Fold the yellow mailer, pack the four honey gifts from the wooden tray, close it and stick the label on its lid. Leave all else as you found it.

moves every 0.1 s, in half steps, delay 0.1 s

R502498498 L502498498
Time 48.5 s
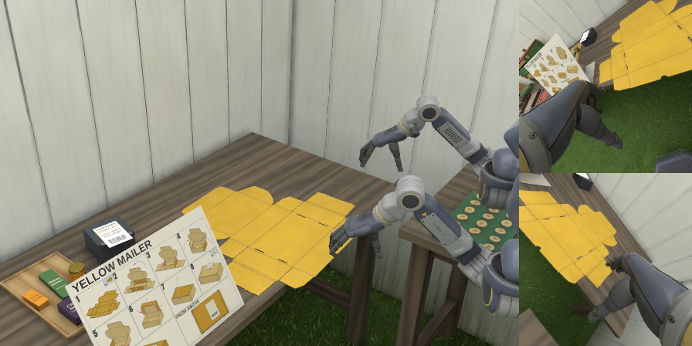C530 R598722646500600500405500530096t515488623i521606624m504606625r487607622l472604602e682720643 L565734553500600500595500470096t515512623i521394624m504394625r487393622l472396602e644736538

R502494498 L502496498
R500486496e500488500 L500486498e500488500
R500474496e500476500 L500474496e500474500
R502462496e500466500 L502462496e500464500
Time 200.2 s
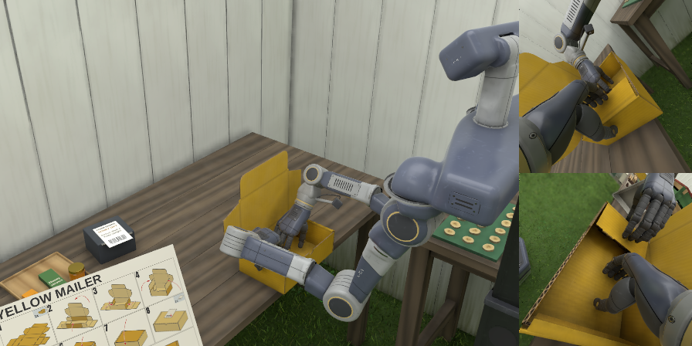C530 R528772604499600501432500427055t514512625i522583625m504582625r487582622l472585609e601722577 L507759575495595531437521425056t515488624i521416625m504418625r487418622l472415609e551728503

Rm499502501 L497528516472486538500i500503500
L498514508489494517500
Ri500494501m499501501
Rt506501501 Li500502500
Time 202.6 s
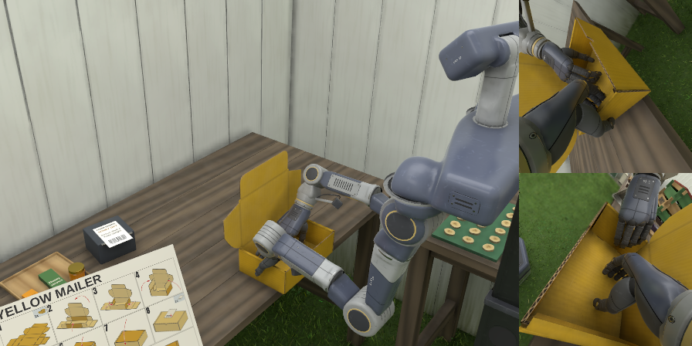C530 R528772604498600501432499427054t515512624i521581626m504582626r487582622l472585609e601722577 L503767574455587519442488419027t516472623i521428625m504431625r487435622l472432609e563733496

Ri499497500 L500498496525516488500t500493499l501501500
L498498494527520482500t500491498i500506499m500503499r500501500l501502500
L495498492527520478500t501489497i500506499m500503499r500502500
Rt507501501 L493496492525520480500t501489497i500507499m500503499l500502500
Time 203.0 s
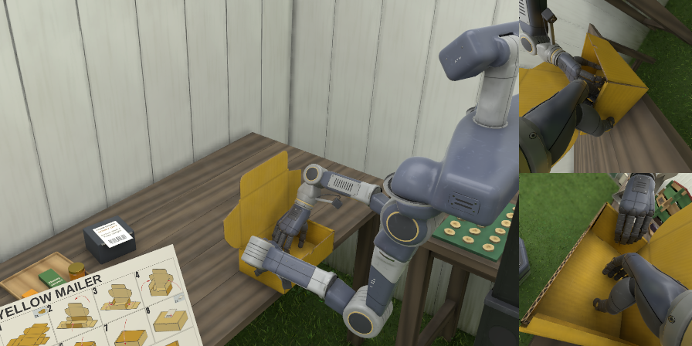C530 R528772604498600501432499427054t515512624i521581625m504582625r487582622l472585609e601722577 L504766573469586540433510427023t515470623i521431625m504433625r487435622l473434609e563733495

Ri499498500 L492496494519514485500t501489497i500507499m500504500r500502500
L494498496511508491500t501489497i500508499
L496498498t501488497i500509498m501505499r500502500l500502500
Ri499498500 Lt501487496i500511497m501507498r500503499
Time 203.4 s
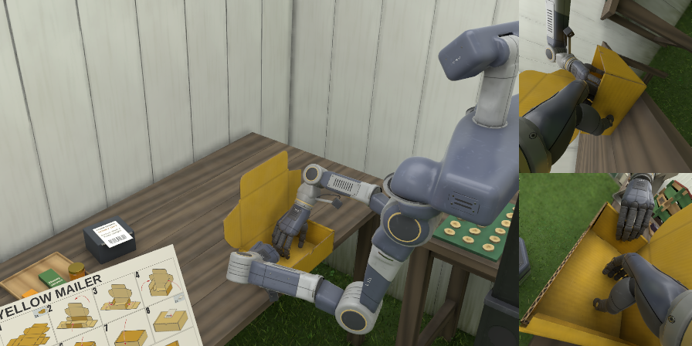C530 R528772604498600501432499427054t515512624i521581625m504582625r487582622l472585609e601722577 L503766572481583553428525436018t516466623i521432625m504434625r487437622l473435609e558731496

Rm499500500 Lt501486496i499512497m500508498r500504499l500502500
Rt507500501i499498500 Lt501485495i499513497l500502500
Lt501483494m500508497
L498498500504504492500t501481493i500514496m501508497r501504499l500502500
Ri499498501 L494494498511510483500t501480493i500515496m501509497
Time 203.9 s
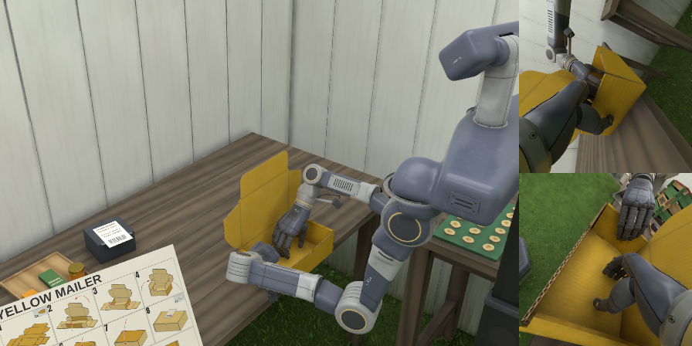C530 R528772604499600501432500426054t515512624i521581625m504582625r487582622l472585609e601722577 L503766572482582554428526436016t516466623i521434626m504436626r487438622l472438609e557731497

L494492496511512481500t501479492
Ri499499501m500499501 L496492498507506490500t502477491i499516495m500510496r500505498l500502499
Lt502476490i499517494l500503499
Lt502475489m500511495
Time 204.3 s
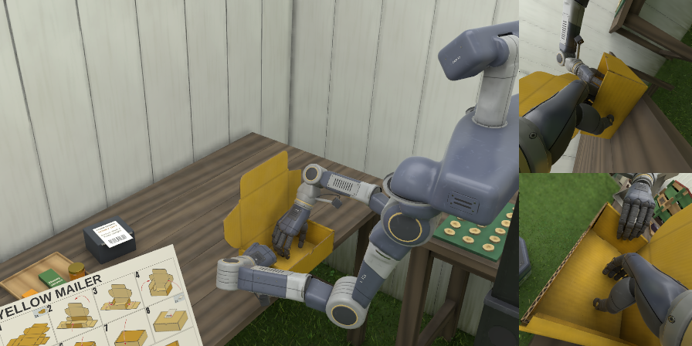C530 R528772604499600501432500426054t515512625i521581626m504582625r487582622l472585609e601722577 L503765572494580559427537443016t516466623i522434626m504436626r487438622l472439609e552729499

Rt507499501m501499500 Lt502474489i499517494
Lt502473488
Ri499500500 Lt502472488i498518493
L496490498506502494500t502471487i498519493m501511495r501505498
L496486496513508489500
L494484496515508489500t502469486i500520493m501512495
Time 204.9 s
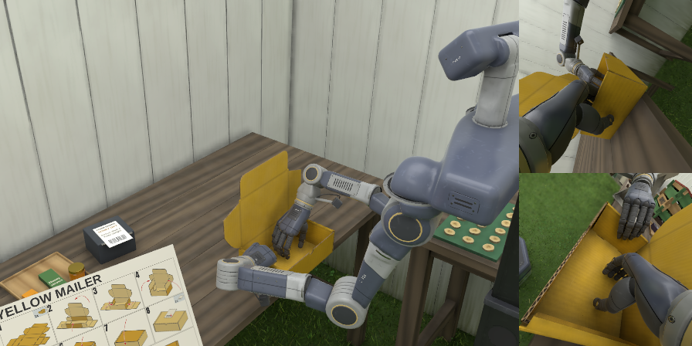C530 R528772604499600501432500426054t515513625i521581625m504582625r487582622l472585609e601722577 L503765571495580560427538444015t516466623i520435626m504437626r487438622l472439609e552729499

Rt507498500 Lt502468485l501503499
Lt502466483m500512494
Lt502465483i499521492
Ri499501500m499500500
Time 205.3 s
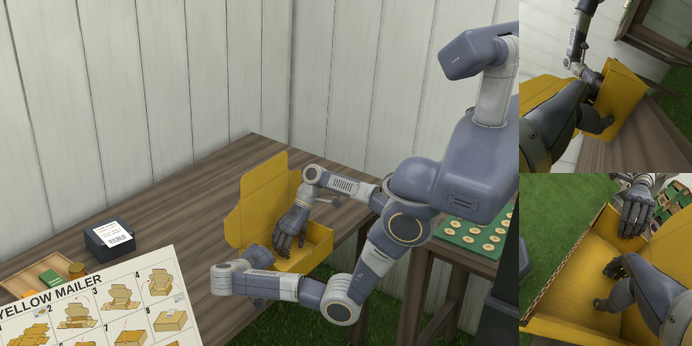C530 R528772604499600501432500426054t515512624i521581625m504582625r487582622l472585609e601722577 L503765571501577564426544449015t517467624i522435626m505437626r488439622l472439609e549728500

Lt502464481i498522491m500512494r500505498
Lt502462481m500513494l501502500
L498490498500498498500t500480492i499511496m500506497r500503499l500501500
L500492498496496500500t500501500i501500500m501500500r501500500l500501500
Rt507498501i499501501 L502496502488492503500t500502500i501499500m501498500r500498500l500499500
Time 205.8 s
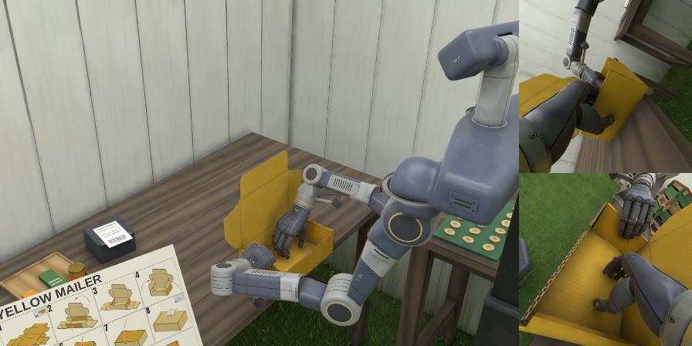C530 R528772604499600501432500426054t515512624i521581625m504582625r487582622l472585609e601722577 L503765571501577564427544448015t517467624i521435626m503438626r487439622l472438609e549728499

L504502506476488504500t500502500i501497500m500497500r500497500l500497500
L503510512468486504500t500503500i500497500m500497500r500496500l500495500
Rm500500501 L503516516464488504500t500508500i500494499m500493499r500492500l500491500
L501520518464490504500t499509500i499494499m500493499r500493500l500491500
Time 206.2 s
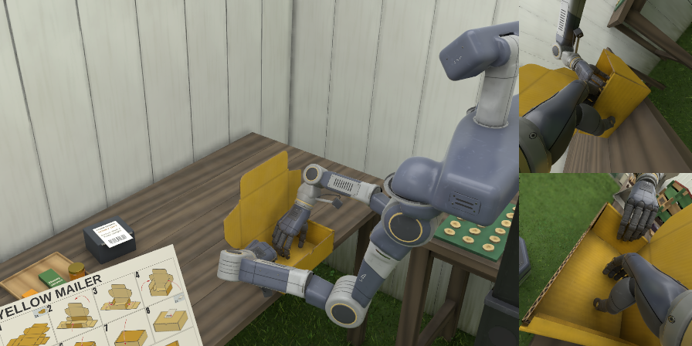C530 R528772604498600501432500426054t515512624i521581625m504582625r487582622l472585609e601721577 L503765572494586551430532436023t517470624i523431626m504433626r488435622l472436609e552729499

Rt508497501 L499520516466490506500t498507500i498496499
L501520514466490506500t498502500m500497499
L501520512465490508500
Ri500502501 L499516510476494506500i499502500m500501500
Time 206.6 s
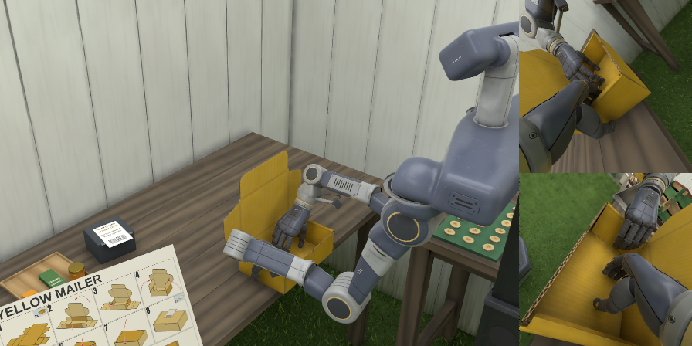C530 R528772604498600501432500426054t515512624i521581625m504582625r487582622l472585609e601721577 L503770574487597522435508424039t515479624i521424625m504426625r488428622l473427609e551728502

L500506504490498503500
L498502502i500503500m500503500
hold
Lm500503500
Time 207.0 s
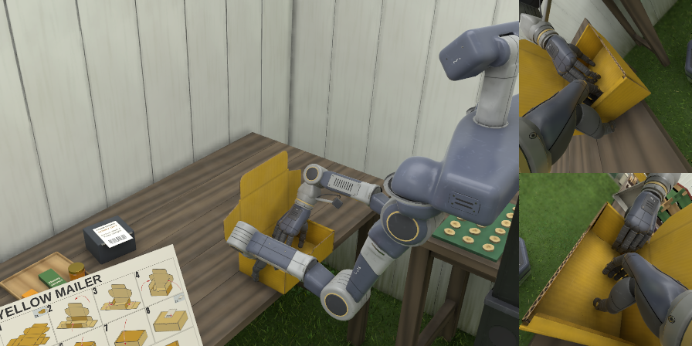C530 R528772604498600501432499426054t515513624i521581626m504582626r487582622l472585609e601722577 L503771574484598514437500423037t515478624i520426625m504427625r488428622l473427609e550728503

Rt508496501i500503500 Li501502500
hold
L502500500
Li500502500
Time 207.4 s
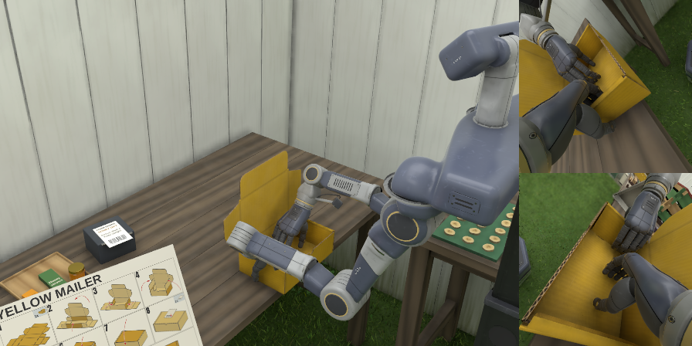C530 R528772604498600501432500427054t515513625i521581626m504582626r487582622l472585609e601721577 L503771574484598514437501423036t515478624i521427625m504428625r488428622l473427609e550728503

Ri499503500 L500502500498500500500
Rt508495500 Lm501502500
Rm500500499 L500502502
Lt500497500i500501500m500501500r500505500l500504500
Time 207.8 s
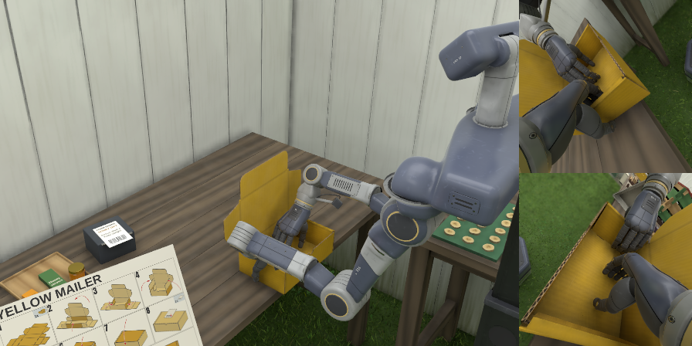C530 R528772604498600501432500426054t515512624i521581625m504582625r487582622l472585609e601722577 L503771574484598513437500423035t515478624i521427625m504429625r488428622l473427609e550728503

Lt500496500i499500500m499500500
Rm500500501 L498502500i500499500r500506500l500505500
L496500498502500498500t500497501r500503500l500505500
L494500496506502494500t500497500r500501499l500506500
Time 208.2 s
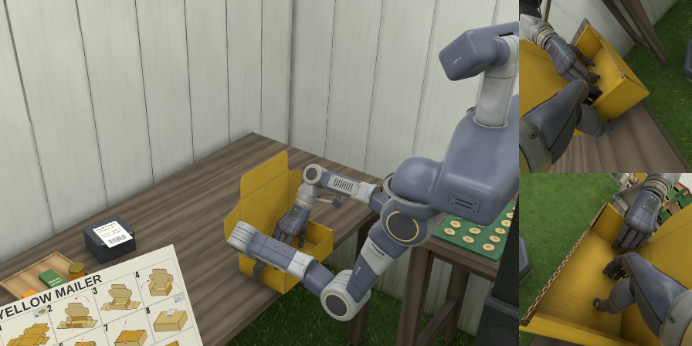C530 R528772604498600501432500426054t515512624i521582625m504582625r487582622l472585609e601721577 L503771574484598514437500423032t515475624i521427625m504429625r487433622l473432609e550728503

Rt508495501 L494500494510502495500t500496500l500506500
L494496496512502495500t500495500r500501499l500506500
Ri499503501 L494496496512502495500l500501500
L492496496512502497500t500496500r500501500
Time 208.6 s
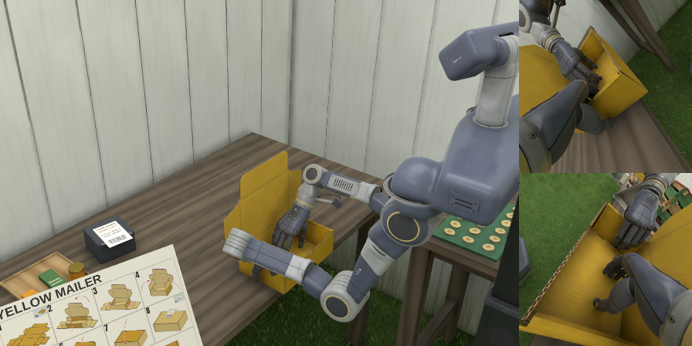C530 R528772604498600501432500426054t515512624i521582625m504582625r487582622l472585609e601721577 L503771573488597522435509424028t515470625i521427625m503429626r487432622l472437610e550728502

L494498494512502497500t500494498i500504499m501503499l500495499
L494498494510502497500t502478492i499513498m501508498r500504499
L496496496510502497500t504465483i499521494m501512496r501507498l500498499
L496496498510502499500t505463480i499524493m500515495r501509497l500501500
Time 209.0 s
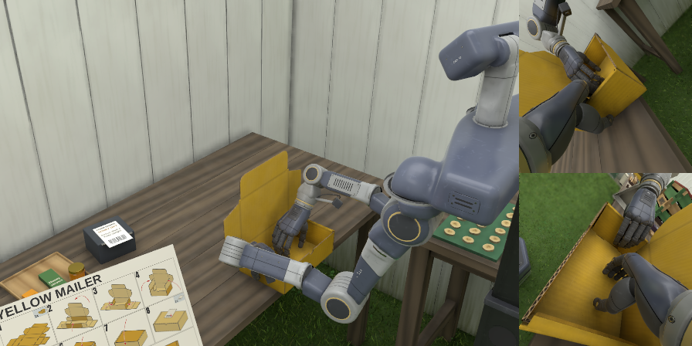C530 R528772604498600501432499426054t515513624i521582625m504582625r487582622l472585609e601721577 L502770572491595530434517427022t515465623i521428625m504429626r487430622l472432609e550728501

Ri499504500 Li500524492m500515494l500502500
L500494500m500513495r500508498l500502500
Rm500501500 Lt505467482m501510497l500503500
Lt505469482i499513495r500502500
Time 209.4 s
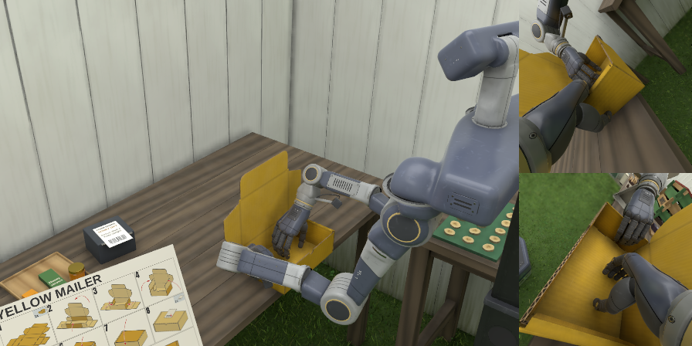C530 R528772604499600501432500426054t515511624i521581625m504581625r487582622l472585609e601722577 L501770571492594533434519428004t516458621i521439623m504438623r488438620l472434609e550728501

Lt505468482i499514496m500507498r500503500l500502500
Ri499505501 L504492502504500498500t505467481i499515495m500508497l500502500
Rm500502501 L502492500506502498500i499516494m500509497r501504499
Lt505466480i499517494m500510497r501505498l501503500
